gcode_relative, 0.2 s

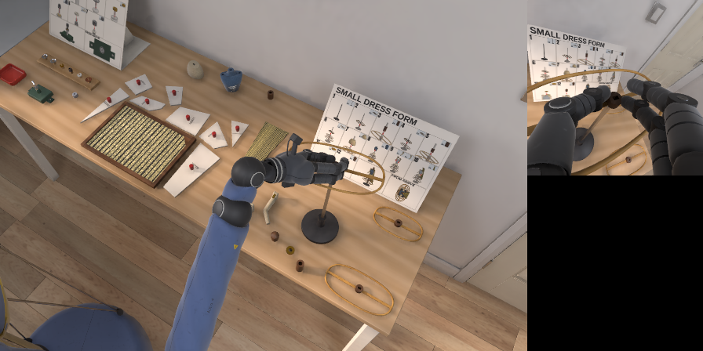R 972 -204 1148, 89 -10 -44, 7 -93 36, 19, tips 0 -18 179, 15 26 178, -15 20 182. Base. Camera 487 -630 2087, 28 44 -85, 84 -54 0

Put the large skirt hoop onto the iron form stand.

G91 G1 X0.1 Y0.0 Z-4.8 A0.0 B0.0 C0.0 S3.7
